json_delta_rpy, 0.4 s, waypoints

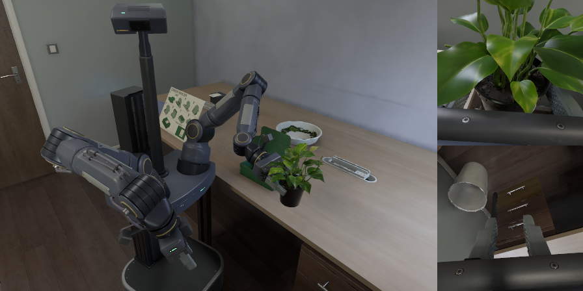R 499 -403 286, 23 30 -93, -79 61 0, 32. L 602 -18 317, 93 -21 -29, -21 -98 0, 85. Base. Camera 836 -759 848, -51 73 -46, 82 57 0

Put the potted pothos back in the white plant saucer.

{"right": {"position": {"x": -0.1, "y": 0.3, "z": 0.2}, "rotation": {"roll": -0.1, "pitch": -0.1, "yaw": 0.0}}, "left": {"position": {"x": 27.0, "y": 153.3, "z": 23.5}, "rotation": {"roll": -0.1, "pitch": -0.2, "yaw": 15.9}, "grip": 0.75}}
